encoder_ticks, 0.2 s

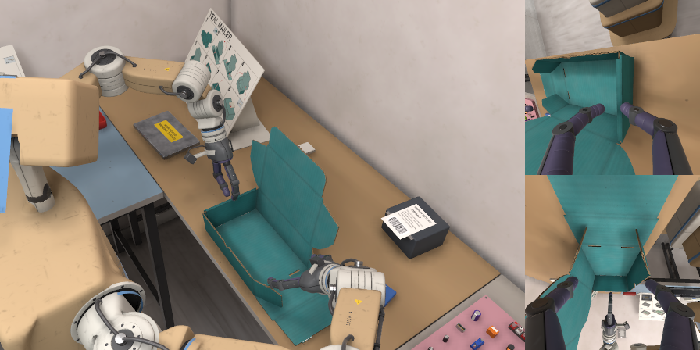R joints 106 56 -114 101 -34 32 -26, 433 -195 107, 8 74 -67, -99 10 0, 100, tips 0 -59 147, 0 57 147. L joints 103 21 -97 77 -65 25 58, 463 86 101, -4 -45 -89, 8 89 -45, 23, tips 0 20 146, 0 -19 146. Torso joints 420. Base. Camera -59 -659 1019, 47 56 -68, 78 -62 3
3249,2686,756,3192,1664,2416,1749,100,0,-59,147,0,57,147,3214,2284,940,2927,1304,2337,2708,23,0,20,146,0,-19,146,420,0,0,2048

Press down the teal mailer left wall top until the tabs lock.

3239,2719,729,3145,1649,2466,1673,106,0,-62,146,0,60,147,3136,2372,1006,2946,1390,2389,2672,24,0,20,146,0,-20,147,420,0,0,2048
